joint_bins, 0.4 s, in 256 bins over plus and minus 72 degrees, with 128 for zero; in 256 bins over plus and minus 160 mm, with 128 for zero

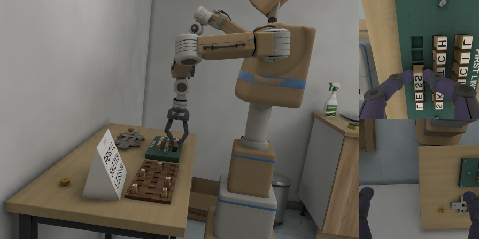R joints 120 28 -101 112 -83 25 83, 354 -206 307, 0 0 -100, 0 100 0, 126, tips 0 -74 146, 0 74 147. L joints 82 12 -111 93 -67 -9 -5, 346 133 53, 0 0 -100, 100 8 0, 9, tips 0 12 146, 0 -14 147. Torso joints 634. Base. Camera 170 1370 443, 13 -96 -23, -98 -16 11

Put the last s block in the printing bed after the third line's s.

128 128 128 128 128 128 128 255 128 128 128 128 128 128 125 127 127 125 130 127 126 0 128 128 128 128 128 128 128 128 128 128
